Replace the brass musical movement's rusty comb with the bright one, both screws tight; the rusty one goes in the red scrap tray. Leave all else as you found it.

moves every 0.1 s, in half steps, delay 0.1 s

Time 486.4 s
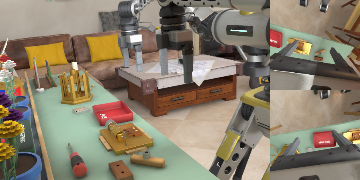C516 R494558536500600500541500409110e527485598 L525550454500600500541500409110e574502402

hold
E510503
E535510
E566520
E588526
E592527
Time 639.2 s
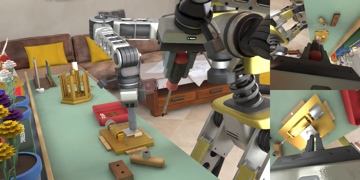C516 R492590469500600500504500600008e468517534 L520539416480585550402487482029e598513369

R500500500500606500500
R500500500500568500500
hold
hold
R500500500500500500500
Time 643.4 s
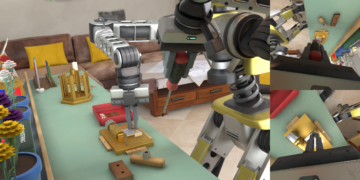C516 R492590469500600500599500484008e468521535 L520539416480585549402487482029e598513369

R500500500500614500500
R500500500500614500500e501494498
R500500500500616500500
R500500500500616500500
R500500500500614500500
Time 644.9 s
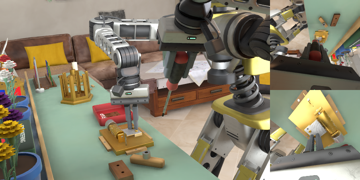C516 R492590469500600500402500522008e468519535 L520539416480585549402487482029e598513369

R500500500502616501500
R500500500502616501500e501490498
R500500500500614500500
R500500500500614500500
R500500500500614500500
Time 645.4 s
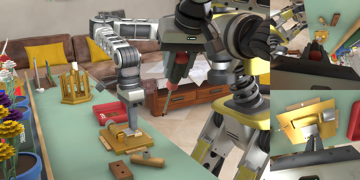C516 R492590469500600500463500593008e468518534 L520539416480585549402487482029e598513369

R500500500500614500500
R500500500500614500500
R500500500500606500500e501490498
R500500500500568500500
hold
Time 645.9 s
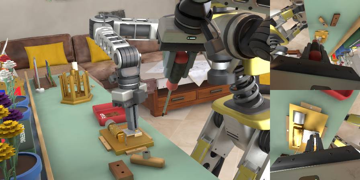C516 R492590469500600500563500578008e469517534 L520538416480585549402487482029e598513369

hold
hold
R500500500500500500505
hold
hold
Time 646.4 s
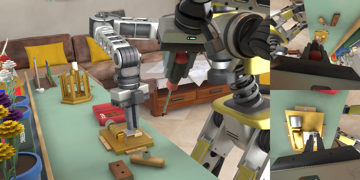C516 R492590469500600500577500564013e469517534 L520539416480585550402487482029e598513369

hold
R500496500 L500500500498500499500
R500492500500498500500 L500500500493500496500
R499476502500488500500 L499502502488498494500
R498452504500474500500 L492502507480498490500
R493438519500458500500 L482502531475496487500
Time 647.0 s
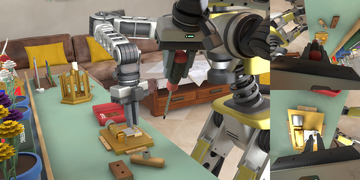C516 R492586469500600500573500568013e469515535 L520539416483588543402490482029e596511369

R484440546500440500500 L468504562472496488500e423416524
R470454577500430500500 L453504588471496487500
R460470601500428500500 L447502601471496487500
R454480613500428500500 L444502606472496488500
R454484618502428501500 L447504605474496489500
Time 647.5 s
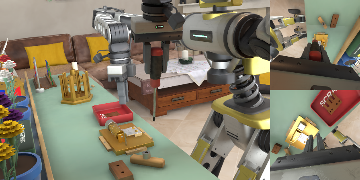C516 R485574487500600499523501597013e470511554 L509540436493598517402497480029e572488379

R456486614502430501500 L449512600478496491500
R458488604500434500500 L451526592481496493500
R467490582500448500500 L462540575488498496500e425486585
R481494551502468501500 L474552552
R491496522502484501500 L484546528
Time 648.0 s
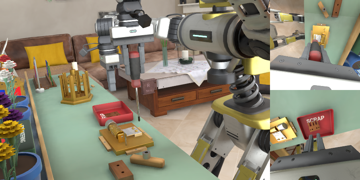C516 R474570514500600499468501595013e480516585 L497547460500600499402500478029e544476405

L492530512
L497514505
hold
hold
R500500500
L500500500
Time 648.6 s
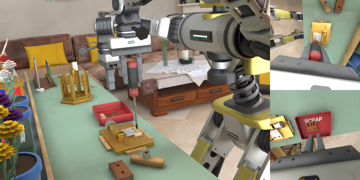C516 R474570515500600500464500593013e482517587 L495553463500600500402500478029e539478409

hold
L497500501
hold
L497498501
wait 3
L500502500
L499508502
